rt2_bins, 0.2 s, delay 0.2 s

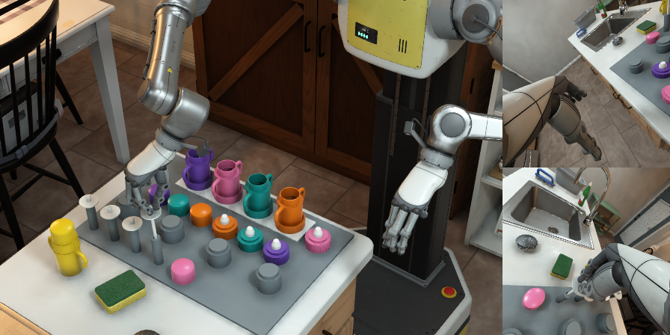R 819 -134 179, 1 0 -100, 91 -42 1, 0, tips 17 42 134, 26 57 135, 6 59 135, -11 44 65. L 552 333 183, 0 0 -100, -100 -1 0, 104, tips 9 10 133, 25 -112 135, 7 -113 135, -11 -113 131. Base. Camera 1700 908 1366, -59 -51 -63, -63 77 -3

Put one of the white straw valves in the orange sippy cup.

0 100 145 136 128 128 128 255 128 130 128 128 128 128 128 128 128 128 128 127 128 128 128 128 128 128 0 128 128 128 128 128 128 128 128 128 128 128 128 128 128 128
